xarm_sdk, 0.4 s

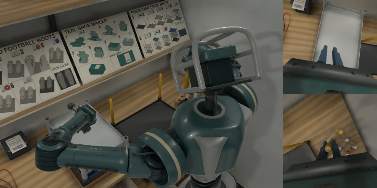R 579 -599 234, 32 -10 -94, -28 -96 1, 15. L 543 230 260, 54 -4 -84, -7 -100 0, 18. Base. Camera -310 601 1127, 60 -53 -60, -67 -74 -1
right.set_servo_cartesian([578.8, -598.8, 234.1, 179.7, -19.9, -16.2])
right.set_gripper_position(115)
left.set_servo_cartesian([542.7, 230.1, 259.8, 179.9, -33.0, -3.8])
left.set_gripper_position(136)
base.move(0.0, 0.0, 0.0)

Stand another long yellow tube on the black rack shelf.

right.set_servo_cartesian([558.0, -524.7, 270.5, 179.6, -19.8, -7.6])
right.set_gripper_position(0)
left.set_servo_cartesian([542.7, 230.1, 259.8, 179.9, -33.0, -3.9])
base.move(-0.1, 0.0, 0.0)
